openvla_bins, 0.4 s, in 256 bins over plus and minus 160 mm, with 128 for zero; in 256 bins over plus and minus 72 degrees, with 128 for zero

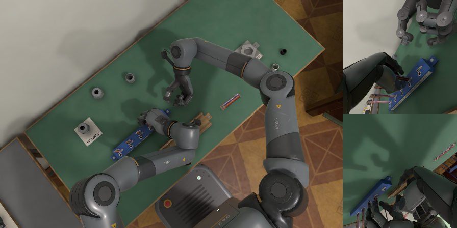R 1 -33 1009, -50 86 11, 65 30 70, 16, tips 17 24 108, 26 69 110, 6 44 75, -13 40 66. L -81 39 1008, -41 32 86, 63 78 1, 16, tips 16 -30 123, 25 -63 124, 6 -64 124, -14 -64 121. Camera 1057, -1 -18 -98

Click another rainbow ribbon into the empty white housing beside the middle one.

128 128 128 128 128 128 42 128 128 128 128 128 128 128 128 128 128 128 128 128 128 128 126 130 127 48 128 129 129 128 127 129 128 128 128 128 128 128
